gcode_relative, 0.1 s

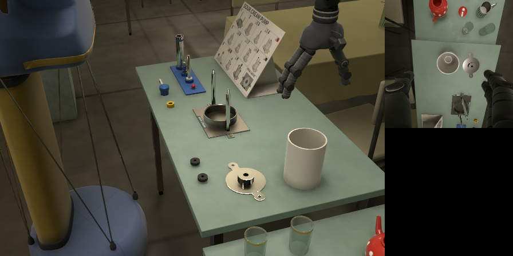R 786 -550 334, 0 1 -100, -99 -13 0, 152, tips 0 -92 177, 15 90 178, -15 90 178. Base. Camera 336 -1520 876, 10 83 -55, 99 -14 -3

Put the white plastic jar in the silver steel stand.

G91 G1 X-0.2 Y0.5 Z-8.3
M100 (thumb) 0.0 5.0 0.0
M100 (index) 0.0 -4.9 0.0
M100 (middle) 0.0 -4.9 0.0
